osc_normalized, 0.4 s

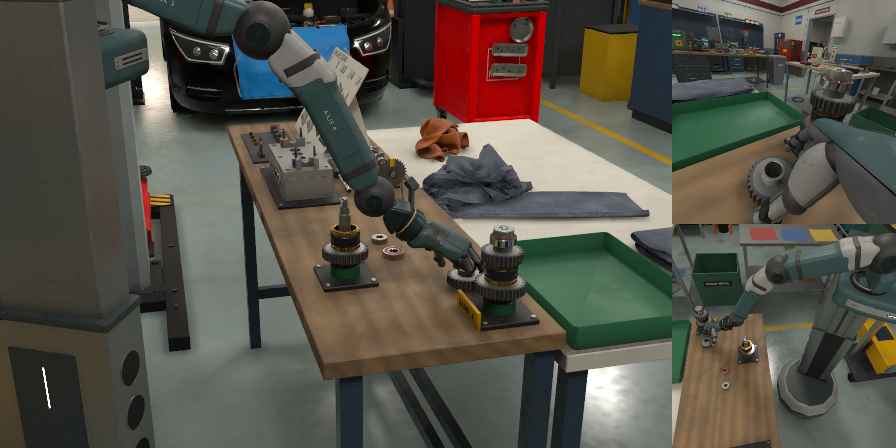R 254 -663 44, 53 -24 -81, -42 -91 0, 59, tips 15 -3 125, 15 97 126, 6 44 74. Base. Camera -1202 -833 698, 90 26 -36, 27 -96 -2

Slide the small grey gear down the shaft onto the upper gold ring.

[0.032, -0.016, -0.091, 0.004, -0.001, 0.018, -0.23, 0.000, 0.000, 0.000, 0.000, 0.000, 0.000, 0.000, 0.000, 0.000, 0.000, 0.000, 0.000]
